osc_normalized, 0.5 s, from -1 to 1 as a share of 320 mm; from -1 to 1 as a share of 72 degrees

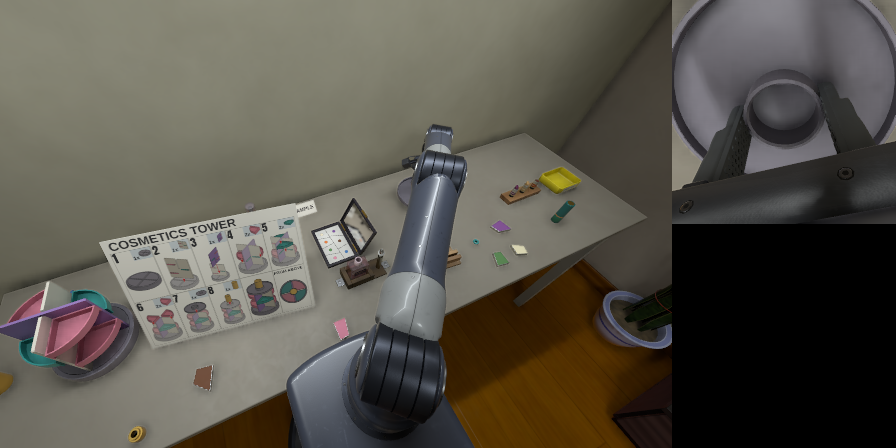R 565 -449 28, 0 0 -100, 100 4 0, 53. Base. Camera 11 122 760, 57 -24 -78, -39 -92 0

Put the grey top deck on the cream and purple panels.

[-0.006, 0.006, 0.108, -0.025, 0.001, 0.000, 0.22, 0.000, 0.000, 0.000]
